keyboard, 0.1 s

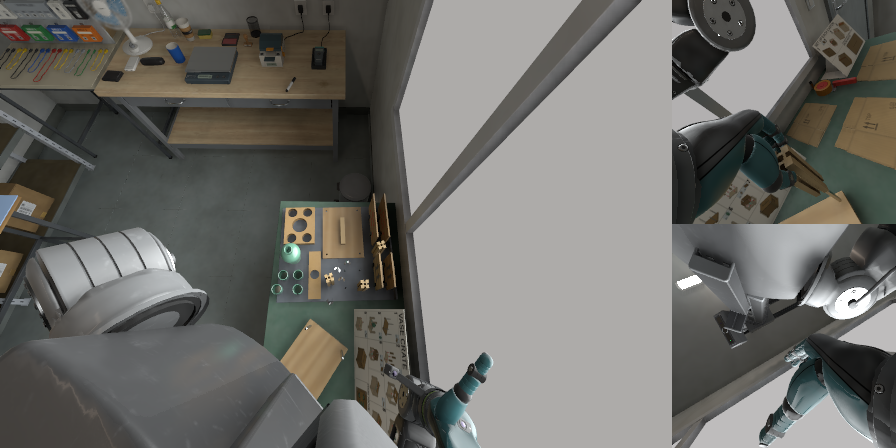R 181 307 -103, 33 -72 62, -31 -70 -64, 96, tips 15 -12 123, 21 106 124, 4 106 125, -13 107 122. L -109 721 -339, 3 100 -1, -83 3 56, 26, tips 15 -27 124, 24 -67 125, 6 -68 125, -10 -43 56. Base. Head 45 69. Camera 1083, 0 93 36, 100 0 0

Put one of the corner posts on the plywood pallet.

L> f2 x15
